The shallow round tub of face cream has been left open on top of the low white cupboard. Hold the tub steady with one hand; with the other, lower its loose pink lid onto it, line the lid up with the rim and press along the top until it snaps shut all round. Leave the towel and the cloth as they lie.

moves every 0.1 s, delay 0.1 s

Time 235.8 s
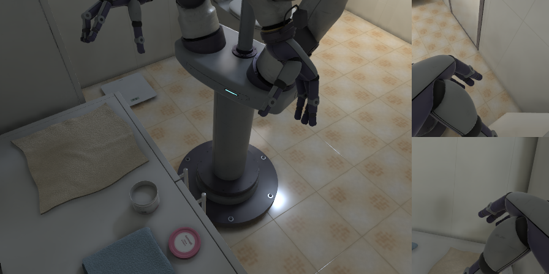C549 R448602417490570429422450461106t516488636i528615637m506616638r482616634 L542612367478577440414455474105t517512636i528385637m505384638r482384634

hold
Lm500501500
Lm500519500r501510502
Lm500542495r504541499
Lm500564476r506569479
Li500501500m500559461r505568459
Lr503541464
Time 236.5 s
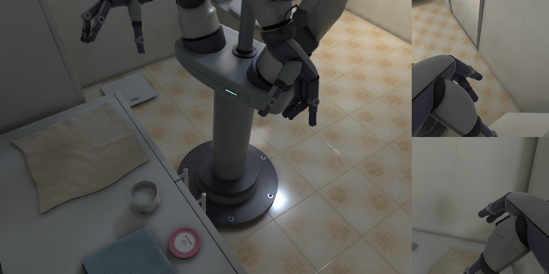C549 R448602417490570429423450461106t516488636i528615637m505616638r482616634 L542612367478577440414455474083t517512636i528385637m505440625r487441625

Lm500513482
Lr500505490
Lr500503492
Lr500502493
Rr501490502
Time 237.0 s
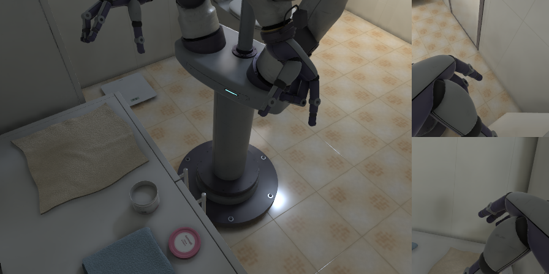C549 R448602417490570429423450461106t516488636i528615637m505616638r482616634 L542612367478577440414455474071t517512636i528386637m505463599r489469591

Rr504459498
Rr506431479
Rr505432459
Rr503460464
Rr501484475
